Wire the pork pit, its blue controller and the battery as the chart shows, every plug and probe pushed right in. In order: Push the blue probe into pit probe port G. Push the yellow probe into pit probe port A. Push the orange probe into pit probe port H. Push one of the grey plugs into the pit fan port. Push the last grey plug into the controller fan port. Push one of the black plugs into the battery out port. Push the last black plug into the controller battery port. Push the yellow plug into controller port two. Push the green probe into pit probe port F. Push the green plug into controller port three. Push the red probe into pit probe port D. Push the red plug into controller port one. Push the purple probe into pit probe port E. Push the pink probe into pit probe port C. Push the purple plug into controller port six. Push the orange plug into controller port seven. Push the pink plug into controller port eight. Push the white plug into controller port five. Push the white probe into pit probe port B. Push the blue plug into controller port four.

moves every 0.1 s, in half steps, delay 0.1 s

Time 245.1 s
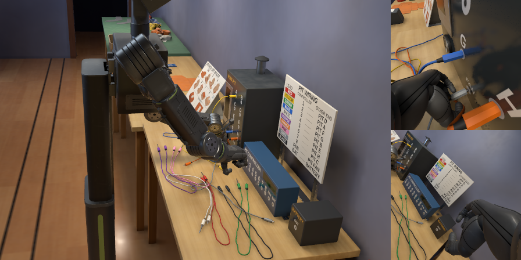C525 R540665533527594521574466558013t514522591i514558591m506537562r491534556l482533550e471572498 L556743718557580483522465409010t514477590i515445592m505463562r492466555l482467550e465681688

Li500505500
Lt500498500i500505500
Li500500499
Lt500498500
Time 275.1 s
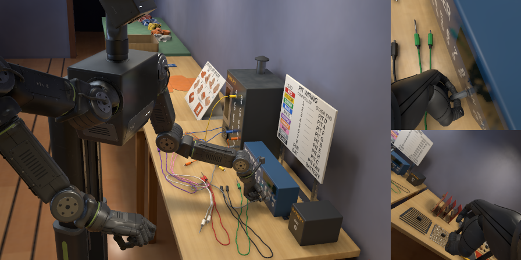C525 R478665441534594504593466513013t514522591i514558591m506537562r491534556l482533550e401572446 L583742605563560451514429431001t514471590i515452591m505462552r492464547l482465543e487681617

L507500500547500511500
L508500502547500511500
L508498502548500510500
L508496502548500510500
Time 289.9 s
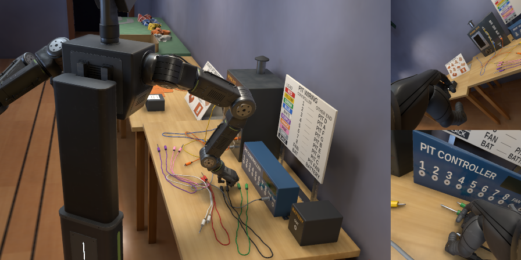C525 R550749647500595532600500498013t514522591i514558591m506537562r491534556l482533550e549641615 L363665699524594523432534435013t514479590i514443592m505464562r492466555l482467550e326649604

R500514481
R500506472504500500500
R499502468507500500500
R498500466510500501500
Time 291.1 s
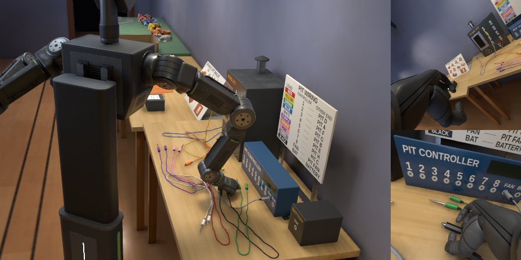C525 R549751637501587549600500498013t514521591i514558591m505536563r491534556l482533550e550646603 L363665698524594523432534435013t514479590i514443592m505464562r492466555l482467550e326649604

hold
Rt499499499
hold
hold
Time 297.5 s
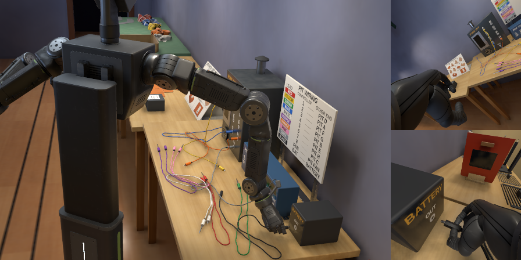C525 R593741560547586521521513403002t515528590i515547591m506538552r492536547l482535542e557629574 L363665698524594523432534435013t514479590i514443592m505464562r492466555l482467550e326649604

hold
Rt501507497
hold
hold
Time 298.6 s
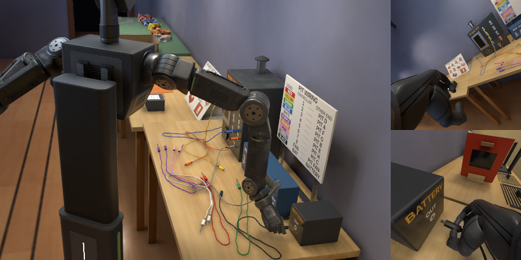C525 R593742560547586521521512403003t515528590i515548591m506538552r492536547l482535542e557630574 L363664698524594523432534435013t514479590i514443592m505464562r492466555l482467550e326649604

R520502502
R515500502
hold
hold
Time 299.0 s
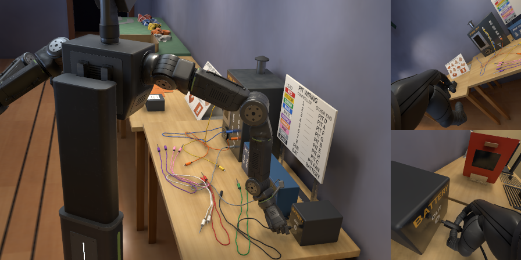C525 R596742560545587521522512403003t515528590i515548591m506538552r492536547l482535542e557630575 L363664698524594523432534435013t514479590i514443592m505464562r492466555l482467550e326649604

hold
hold
R502500499499502505500
R503500498498504508500
R506500499499504510500
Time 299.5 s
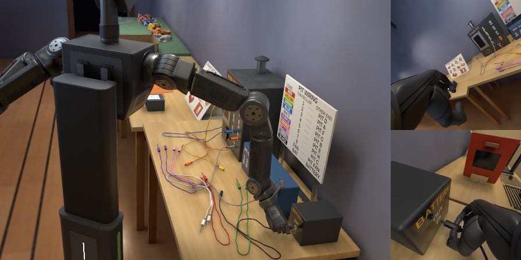C525 R597742560544587521521512403003t515527590i515548591m506538552r492536547l482535542e557630575 L363664698524594523432534435013t514479590i514443592m505464562r492466555l482467550e326649604

R507500500498504508500
R508500502
R508500502
hold
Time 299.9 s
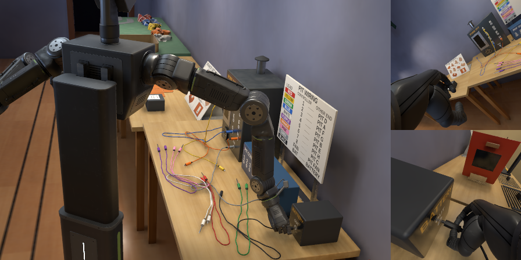C525 R598742560541589519518512402003t515527590i515548591m506538552r492536547l482535542e557630576 L363664698524594523432534435013t514479590i514443592m505464562r492466555l482467550e326649604

hold
Rt501509496i502491495
Rt501511495i502489494
Rt502513494i503488493
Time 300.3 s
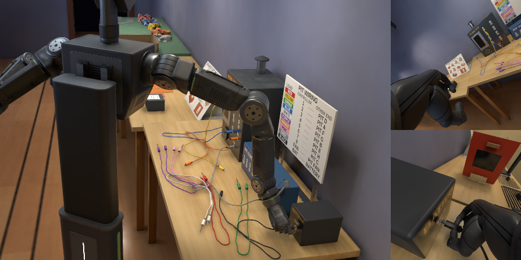C525 R598742560541589519518512402003t514528590i516548591m506538552r492536547l482535542e557630576 L363665698524594523432534435013t514479590i514443592m505464562r492466555l482467550e326649604

Rt502514493i502486491
Rt502515492i502485490
Rt502510495i502490494
R500500500507500503500t502507497i502493496
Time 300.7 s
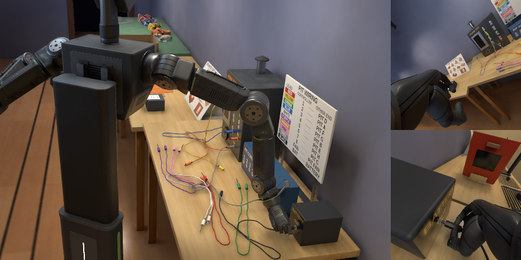C525 R598742560541589519518512402002t514528590i516547591m506538552r492536547l482535542e557630576 L363665698524594523432534435013t514479590i514443592m505464562r492466555l482467550e326649604

R501500502516500504500t502508497i501492495
Rt501510496i500490494
R502498503500500500500t502511495i501488493
R501498502482500497500t502513494i502487492
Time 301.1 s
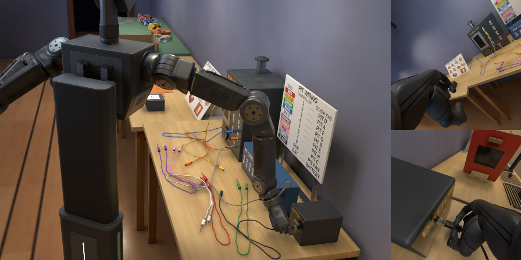C525 R598742561540588524518519403002t514528590i516548591m506538552r492536547l482535542e557629574 L363664698524594523432534435013t514479590i514443592m505464562r492466555l482467550e326649604

R501498502469500495500t503515493i503486491
R502500503476500496500t503516492i503485490
R502500503497500499500
R501500502511500503500
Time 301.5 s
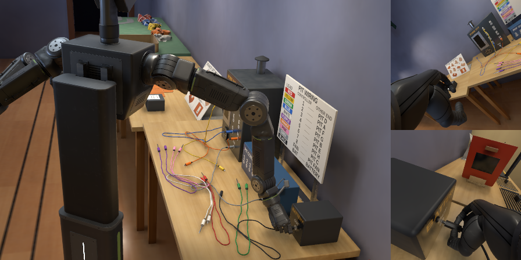C525 R599742561542590513518506402002t514528590i516548591m506538552r492536547l482535542e557631577 L363665698524594523432534435013t514479590i514443592m505464562r492466555l482467550e326649604

R502500499514500503500
hold
hold
R501500502
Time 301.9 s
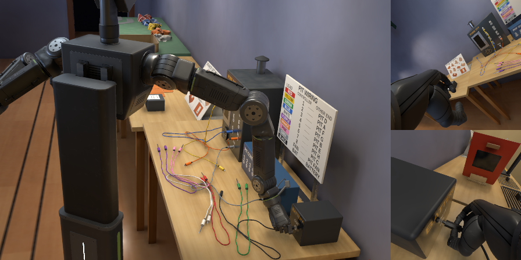C525 R599742561540590519518512402002t514529590i516547591m506538552r492536547l482535542e557630576 L363664698524594523432534435013t514479590i514443592m505464562r492466555l482467550e326649604

hold
R501500502497500499500
R504500502484500496500
R505498504470500493500
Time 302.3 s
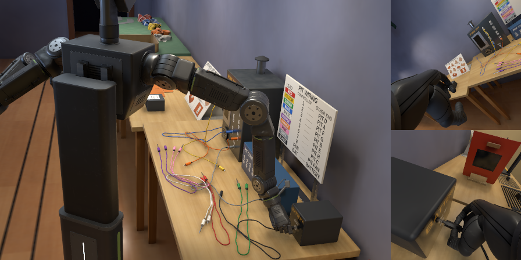C525 R599742561541590518518512402002t514529590i516548591m506538552r492536547l482535542e557630576 L363665698524594523432534435013t514479590i514443592m505464562r492466555l482467550e326649604

R505498504459500490500
R503498505458500493500
R505500504482500497500
R507502503511500503500
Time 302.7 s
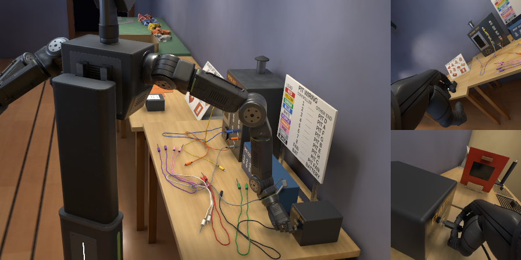C525 R599742560545590500518491402002t514529590i516548591m506538552r492536547l482535542e556635582 L363665698524594523432534435013t514479590i514443592m505464562r492466555l482467550e326649604

R507504500534500505500
R506502499543500509500
R504502500547500511500
R504502500549498512500
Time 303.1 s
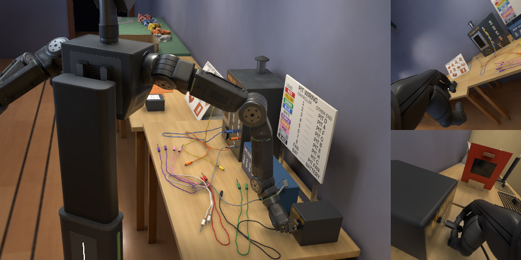C525 R599742561542590514518507402002t514529590i516548591m506538552r492536547l482535542e557631576 L363665698524594523432534435013t514479590i514443592m505464562r492466555l482467550e326649604

R505502501548498510500
R505500501544498511500
R505498501518500506500
R507498503491500501500
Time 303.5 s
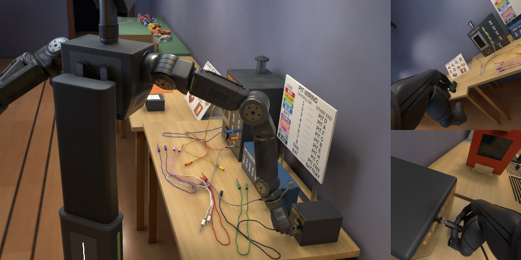C525 R599742561537585537517533407002t513529590i516548591m506538552r492536547l482535542e557628571 L363665698524594523432534435013t514479590i514443592m505464562r492466555l482467550e326649604

R507498503482500497500
hold
hold
hold
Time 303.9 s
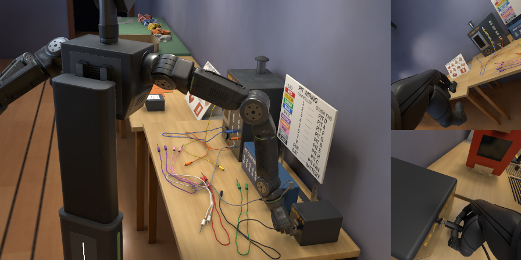C525 R600742561538587532518527405002t513529590i516548591m506538552r492536547l482535542e557628573 L363665698524594523432534435013t514479590i514443592m505464562r492466555l482467550e326649604

hold
R505502504490500499500
R506500506476500496500
R507500508463500492500
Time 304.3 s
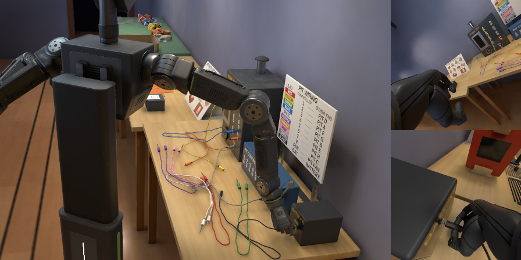C525 R600742561538588529518524405002t513529590i516548591m506538552r492536547l482535542e557629574 L363664698524594524432534435013t514479590i514443592m505464562r492466555l482467550e326649604

R507500508454500490500
R507502508452500490500t505515492i503485491
R506502506450500491500
R508502505466500495500
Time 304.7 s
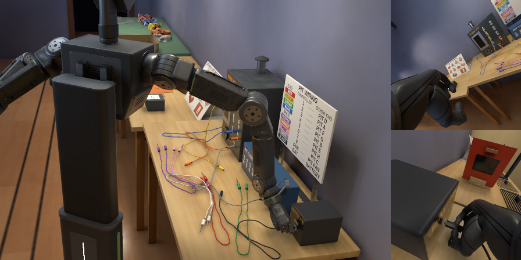C525 R600742561543590508518500402002t514529589i516548591m506538552r492536547l482535542e556634580 L363665698524594523432534435013t514479590i514443592m505464562r492466555l482467550e326649604

R507504503496500500500
R508504502524500504500
R507504500540500508500
R506504499546500510500
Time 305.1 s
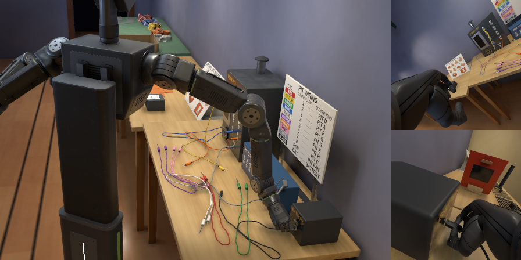C525 R600742561544590506518498402002t515529589i515548591m506538552r492536547l482535542e556633580 L363665698524594523432534435013t514479590i514443592m505464562r492466555l482467550e326649604

R506502499548500510500
R505500501549500512500
R507500503549498512500
R507500503541498510500
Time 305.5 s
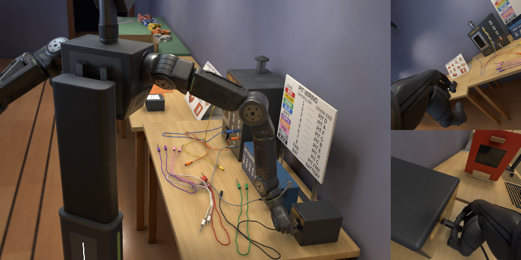C525 R600742562539587530517525405002t514529589i516548591m506538552r492536547l482535542e557629573 L363665698524594523432534435013t514479590i514443592m505464562r492466555l482467550e326649604

R505500501
R505500501512500504500
hold
hold
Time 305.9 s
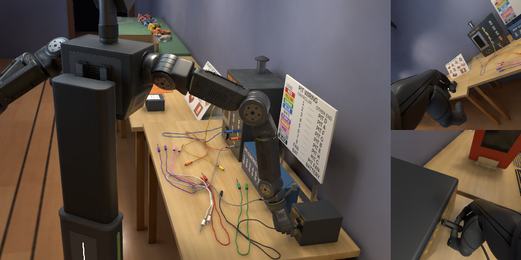C525 R600742562536583542517539409002t514529589i516548591m506538552r492536547l482535542e556628570 L363664698524594524432534435013t514479590i514443592m505464562r492466555l482467550e326649604

hold
R507502503497500499500
R507502503485500498500
R507502503471500494500
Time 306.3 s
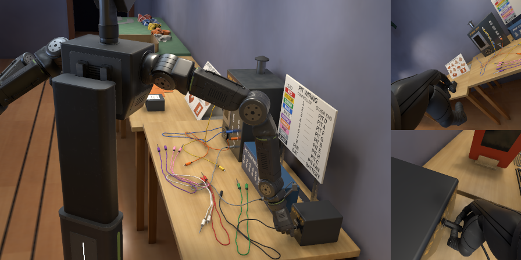C525 R600742562536583542517538409002t514529589i516547591m506538552r492536547l482535542e556628571 L363665698524594523432534435013t514479590i514443592m505464562r492466555l482467550e326649604

R507502503458500493500
R507502503453500491500
R508502505450500491500
R508502505453500491500
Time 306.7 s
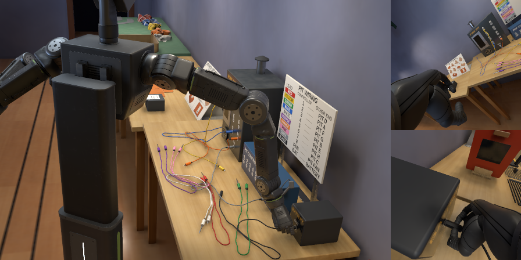C525 R601742562540589523518517403001t515529589i515548592m506538552r492536547l482535542e557631577 L363665698524594523432534435013t514479590i514443592m505464562r492466555l482467550e326649604

R507502503466500495500
hold
Rt504514495i504484489
R508502502497500499500
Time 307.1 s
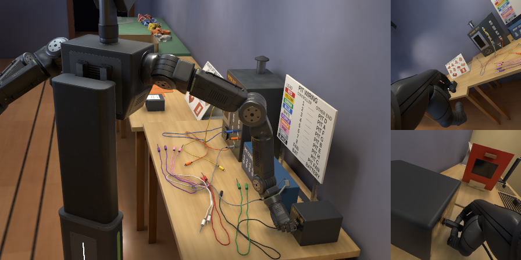C525 R601742561543590508518500402001t515529588i515548592m506538552r492536547l482535542e556633580 L363665698524594523432534435013t514479590i514443592m505464562r492466555l482467550e326649604

hold
hold
R504502502t502507498i502491495
R505502501t500500499i500499500
Rt500499500i500501500e499502494
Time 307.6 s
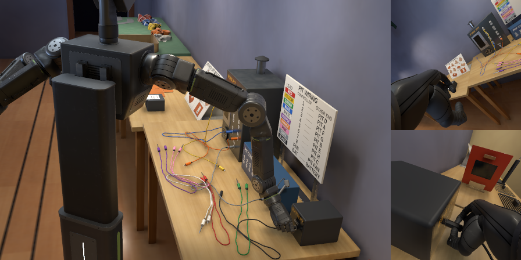C525 R601742561543590507518499402002t515529589i515549592m506538552r492536547l482535542e556634581 L363665698524594523432534435013t514479590i514443592m505464562r492466555l482467550e326649604

R503502501t500498500
R497500499t500498500i500501499
Rt500497501i500502499
R493498500t499495501i499506499m500499504r500498502l501499502
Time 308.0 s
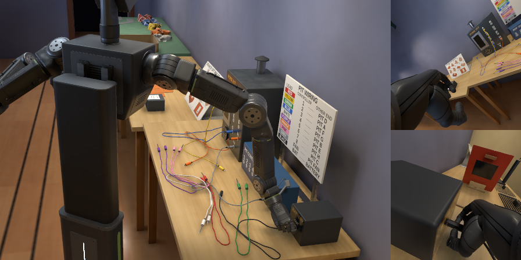C525 R601743561543590507518499402005t515527589i515551592m506538552r492536547l482535542e556634580 L363664698524594523432534435013t514479590i514443592m505464562r492466555l482467550e326649604

Rm500499505r500499502l501499504
R497498499t500499501i500503500m500500505r500498505l500499503
Rm499500505r500500504l500499505
Rm499500505r500499503
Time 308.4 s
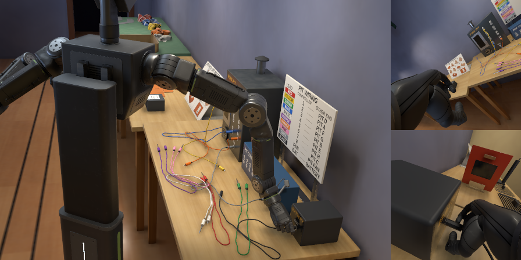C525 R601742561543590507518499402011t514523590i515556592m506537558r492534551l482533546e556633580 L363665698524594523432534435013t514479590i514443592m505464562r492466555l482467550e326649604

Rm500499504
Rm500500504r500500502
R500498500500498500500r500500502l500500501
R496492498501494502500
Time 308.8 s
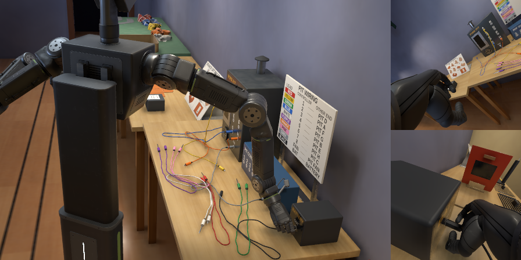C525 R600742561543590507518499402010t514524590i515556592m505536561r492534554l482533549e556633579 L363665698524594523432534435013t514479590i514443592m505464562r492466555l482467550e326649604

R493482497504484502500m500500503r500500501e504472472
R485464498507470503500r500500501e506450447
R475448501511456503500t500499500i500501500m500500499
R464438515514444503500
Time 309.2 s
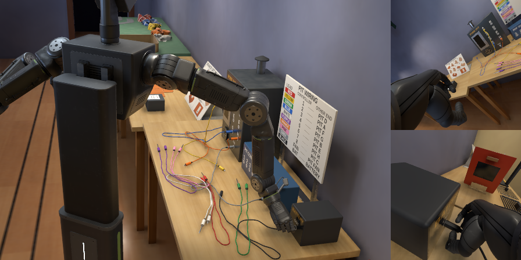C525 R599739561540591513529501404010t514524590i515556592m505536564r492534555l482533550e557627573 L363665698524594523432534435013t514479590i514443592m505464562r492466555l482467550e326649604

R456438527515438505500t500498500i500502500
R450442545514436503500
R449450554513438502500
R455462553510448501500t500499500
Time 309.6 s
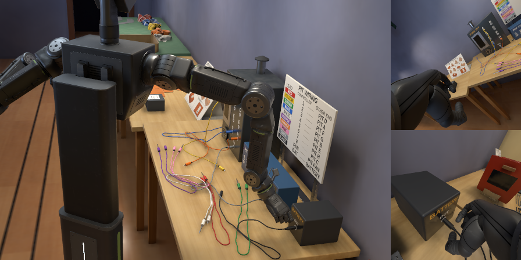C525 R592729566531590531559508419013t514522590i515558592m505537562r492534555l482533550e556615563 L363664698524594523432534435013t514479590i514443592m505464562r492466555l482467550e326649604

R464474545507462500500
R477484528504478500500
hold
R496496505502496499500
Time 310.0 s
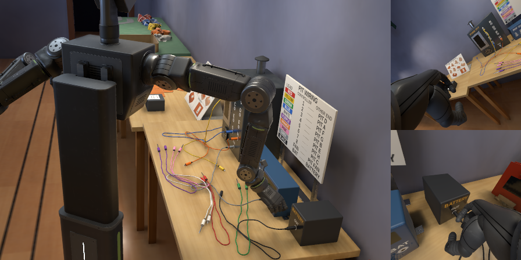C525 R586725573524589540574510433014t514521590i515558592m505537562r492534555l482533550e556612560 L363664698524594523432534435013t514479590i514443592m505464562r492466555l482467550e326649604

hold
hold
hold
B502502496
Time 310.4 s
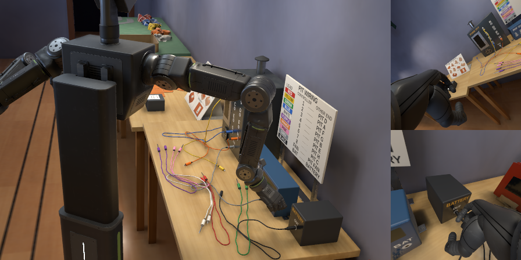C525 R586725574524588541574510434014t514521590i515558592m505537562r492534555l482533550e556612560 L363664698524594523432534435013t514479590i514443592m505464562r492466555l482467550e326649604

R500500500 B508509485
B517518470
B527527455
B535534442
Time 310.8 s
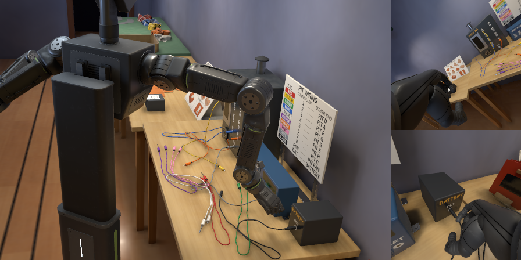C525 R581725568527588539569511428014t514521590i515558592m505537562r492534555l482533550e549612559 L368664710526594522427534440013t514479590i514443592m505464562r492466555l482467550e323649620

B540539433
B543542428
B544542427
B542540430
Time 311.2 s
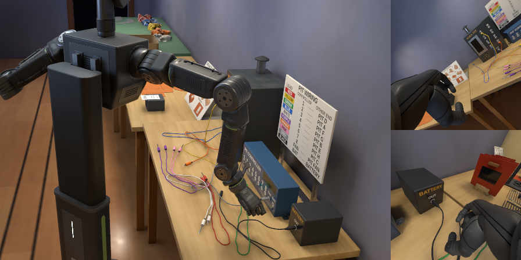C525 R564724563534588532553510416014t514521590i515558592m505537562r492534555l482533550e531612558 L384665745530594516417534456013t514479590i514443592m505464562r492466555l482467550e323649664

B537535437
B530530448
B522522462
B512513479
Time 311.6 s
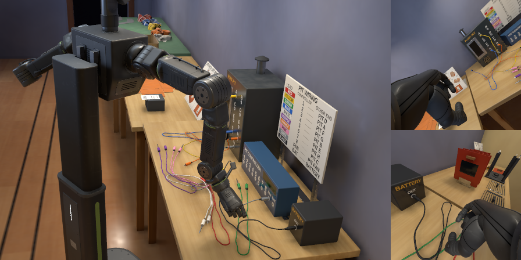C525 R551724560539588526539510409014t514521590i515558592m505537562r492534555l482533550e518612560 L402665768532594510411533470013t514479590i514443592m505464562r492466555l482467550e328649697

hold
hold
hold
hold
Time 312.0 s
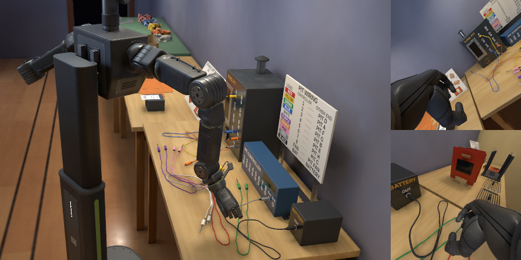C525 R550725558539588526538511408014t514521590i515558592m505537562r492534555l482533550e517612560 L403664767532594511411534471013t514479590i514443592m505464562r492466555l482467550e329649699

hold
hold
hold
hold
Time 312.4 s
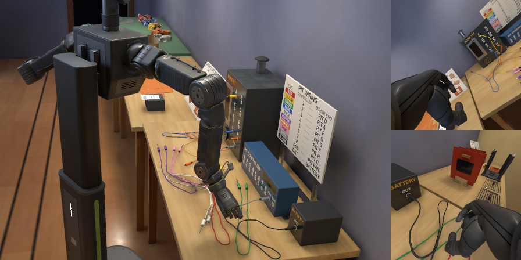C525 R550725559539588526538510408014t514521590i515558592m505537562r492534555l482533550e517612560 L403665768532594510411534471013t514479590i514443592m505464562r492466555l482467550e329649699

hold
hold
hold
hold
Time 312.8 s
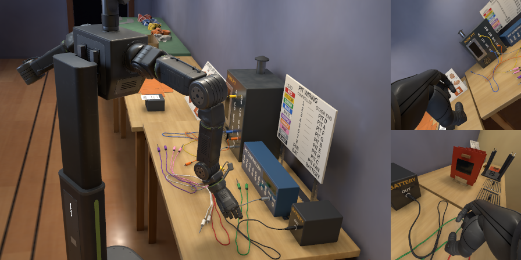C525 R550725558539588526538510408014t514521590i515558592m505537562r492534555l482533550e517612560 L403664768532594511411534471013t514479590i514443592m505464562r492466555l482467550e329649699

R496496516500492500500
R493492535501484497500
R489490567500470496500
R486488597501458495500
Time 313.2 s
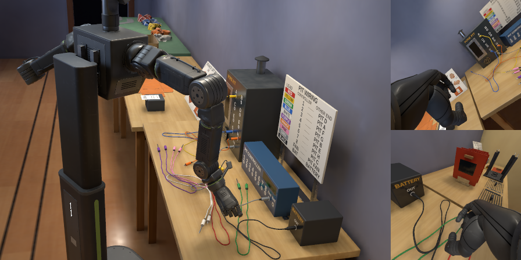C525 R549724563538588529545510411014t514521590i515558592m505537562r492534555l482533550e517612560 L403664768532594511411534471013t514479590i514443592m505464562r492466555l482467550e329649699

R483490623500448493500
R482494635500442493500
R481504638500440493500
R479516639500438493500
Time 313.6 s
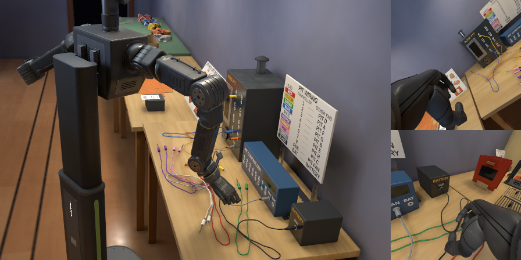C525 R546723584530587539570508429014t514521590i515558592m505537562r492534555l482533550e518614562 L403665768532594511411534471013t514479590i514443592m505464562r492466555l482467550e329649699

R477530636499438491500
R476544629499436491500
R477562612498434492500
R479574592498436492500e525578560
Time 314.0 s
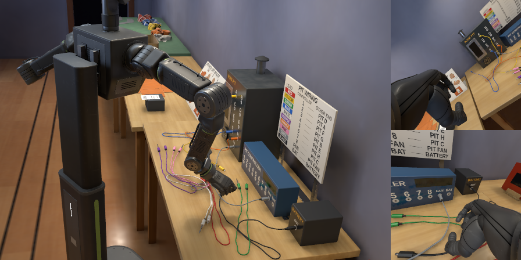C525 R542729606519586547591503458014t514521590i515558592m505537562r492534555l482533550e522624568 L403664768532594510411534471013t514479590i514443592m505464562r492466555l482467550e329649699

R485572563497448495500
R489558540498462497500
R493536519499478498500
R495516508
